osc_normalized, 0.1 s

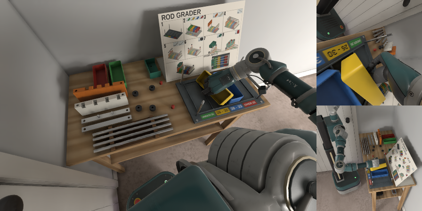R 322 -440 42, 45 -1 -89, -3 100 -2, 0, tips 2 45 121, 20 53 125, 8 54 125, -10 43 56, -22 42 51. Base. Head -32 59. Camera 108 -41 563, 44 -27 -85, -53 -85 0

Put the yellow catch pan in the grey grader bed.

[-0.001, -0.002, 0.000, -0.068, 0.053, -0.015, 1.00, -0.001, -0.013, 0.000, -0.003, 0.005, -0.007, 0.000, 0.011, -0.003, 0.000, 0.000, 0.000, 0.000, 0.000, 0.000, 0.000, 0.000, 0.000, 0.000, 0.000]
